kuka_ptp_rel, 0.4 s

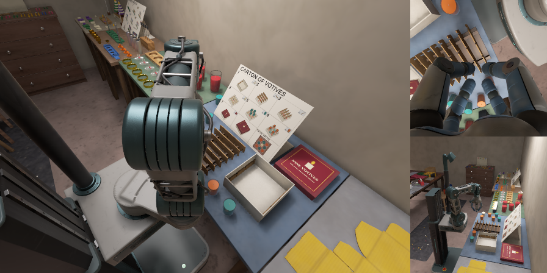R joints 64 -112 -18 118 -2 80 -52, 291 32 236, -1 0 -100, -20 98 0, 24, tips 0 -22 157, 21 0 158, 0 21 158, -21 0 158. Torso joints 542. Base. Camera 18 -337 694, 48 49 -73, 74 -67 4

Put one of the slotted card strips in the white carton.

PTP_REL {A1 -2.12, A2 0.65, A3 2.36, A4 12.83, A5 1.14, A6 -15.43, A7 -14.58}
GRIP(23.8)
